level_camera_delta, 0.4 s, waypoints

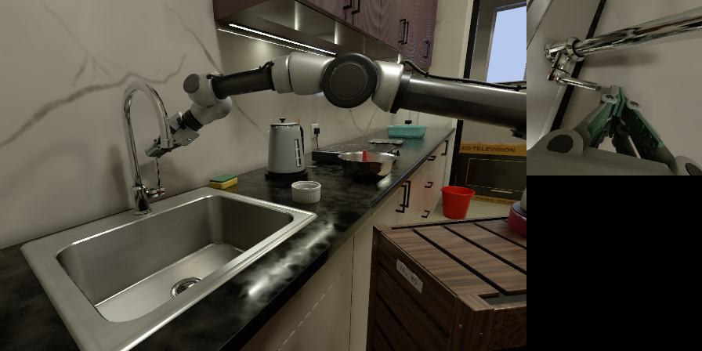R -342 114 800, -82 56 6, -50 -77 40, 0. Camera 452, -1 25 97, 100 5 0

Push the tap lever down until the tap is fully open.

R530510479500500500501
